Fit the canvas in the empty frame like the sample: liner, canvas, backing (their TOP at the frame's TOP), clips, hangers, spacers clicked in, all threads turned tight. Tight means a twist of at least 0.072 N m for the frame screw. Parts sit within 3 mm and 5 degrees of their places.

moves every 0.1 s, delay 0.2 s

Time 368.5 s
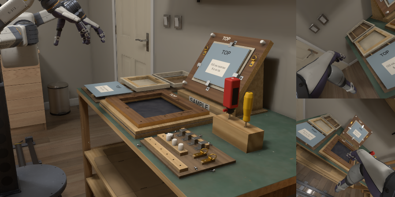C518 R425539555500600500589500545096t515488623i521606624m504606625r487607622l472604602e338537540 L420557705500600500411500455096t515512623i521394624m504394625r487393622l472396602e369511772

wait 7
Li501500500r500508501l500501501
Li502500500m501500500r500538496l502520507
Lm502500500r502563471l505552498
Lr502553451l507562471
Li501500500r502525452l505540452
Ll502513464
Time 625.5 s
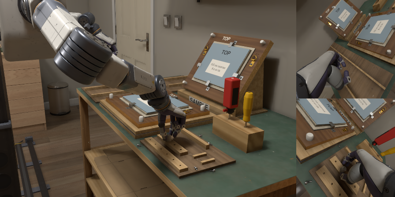C518 R518613498500600499568500573025t515526624i524567625m506567625r490540566l478539560e465529415 L448573649500600500400500499005t518467606i518439608m506457574r490460566l479461560e343519663

Rt500503500i500496500m500495500
Rt500503500i500496500m500495500
Rt500503500i500496500m500495500
Rt500499500i500496500m501500500
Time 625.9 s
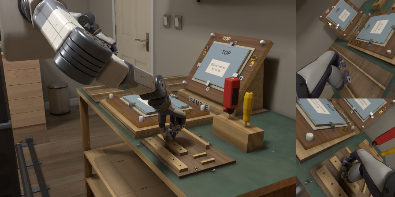C518 R518613498500600499568500573015t515530624i524561625m506560625r490540566l478539560e465529415 L448573649500600500400500499005t518467606i518439608m506457574r490460566l479461560e343519663

Ri500496500m500501499
Rt500501500i500499500m500498499
Rt501507499m500496499r500500499l501500499
Rt501511498i499498499m500494499r500500497l501500497
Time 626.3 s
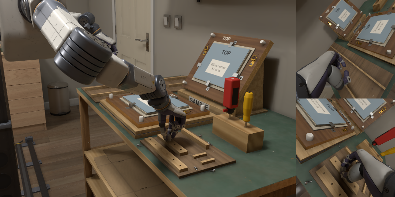C518 R518613498500600499568500573013t515530624i524557625m506559625r490540566l478539560e465529415 L448573649500600500400500499005t518467606i518439608m506457574r490460566l479461560e343519663

hold
Ri499496499m499494498r500500497l501500497
Rr500500497l501500497
hold
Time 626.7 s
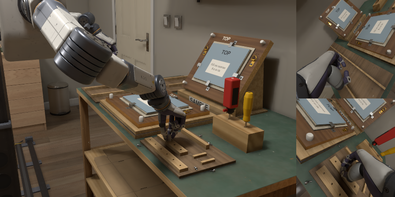C518 R518613498500600499568500573010t515532624i524558625m507558626r490540564l479539558e465529415 L448573649500600500400500499005t518467606i518439608m506457574r490460566l479461560e343519663

Ri499496498r500500497l500500498
Rl500500498
Rt500510497r500500497l500500498
Rl500501498
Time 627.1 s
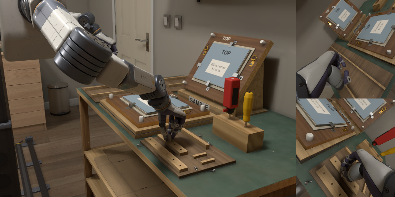C518 R518613498500600499568500573010t515532625i524557625m506557626r491540560l479539555e465529415 L448573649500600500400500499005t518467606i518439608m506457574r490460566l479461560e343519663

Rm500494497r499501498
R500500500t500510497i499495499
R500496500l500501499
R500490500t500511497r500501499
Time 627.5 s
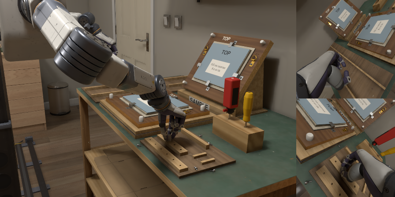C518 R518613498500600499568500573010t515532624i524557625m506557626r490541557l479540552e465529415 L448573649500600500400500499005t518467606i518439608m506457574r490460566l479461560e343519663

R500477503l500501499
R500467507r500502499
R501464516t500512497
R500470526m500493497
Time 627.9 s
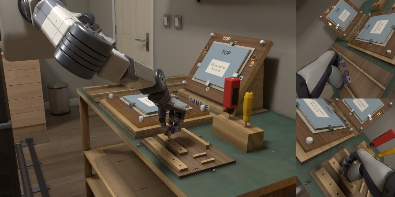C518 R518606499500600499568500573010t515532624i524557625m506557626r490542556l478541551e466526414 L448573649500600500400500499005t518467606i518439608m506457574r490460566l479461560e343519663

R501482543500498500500i499495498
R502494557e517554535
R502500566500497500500
R502500566500497500500
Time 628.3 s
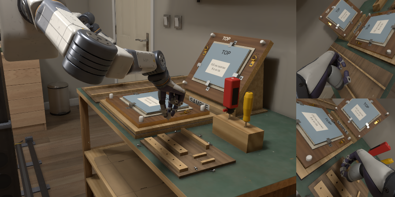C518 R518596512500600499567500574010t515532625i524557625m506557626r490543556l478541551e468530417 L448573649500600500400500499005t518467606i518439608m506457574r490460566l479461560e343519663

R501501567
R501500566500498500500
R501500565500497500500
R501500565
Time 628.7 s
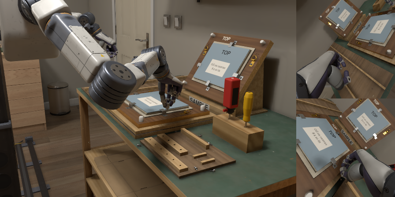C518 R518596540500600499565501576010t515532625i524557625m506557626r490543556l478541551e477552439 L448573649500600500400500499005t518467606i518439608m506457574r490460566l479461560e343519663

R501501565500498499500
R501500565500498499500
R501500566500497499500
R502500566
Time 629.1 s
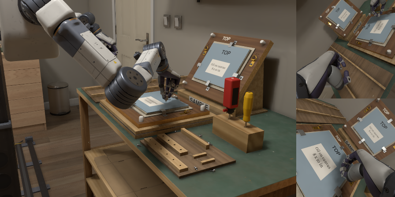C518 R519596567500600499562501578010t515532625i524557625m506557626r490543556l478541551e484561466 L448573649500600500400500499005t518467606i518439608m506457574r490460566l479461560e343519663

R502500565501498500500e505493560
R502500564501498500500
R501500564501498500500
R501501564501498499500
